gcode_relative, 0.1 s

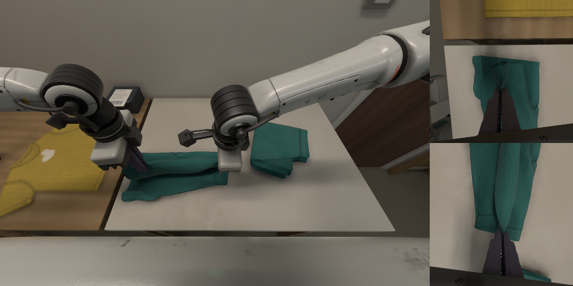R 371 -29 880, 21 0 -98, 98 4 21, 3. L 340 212 892, 0 0 -100, 99 14 0, 3. Base. Head 0 54. Camera 143 0 1291, 58 0 -81, 0 -100 0

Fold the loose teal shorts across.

T1 G91 G1 X7.1 Y-0.9 Z3.1 A0.0 B0.0 C0.0 S0.0
T2 G91 G1 X9.7 Y-0.7 Z5.7 A0.0 B-0.2 C-0.3 S0.0
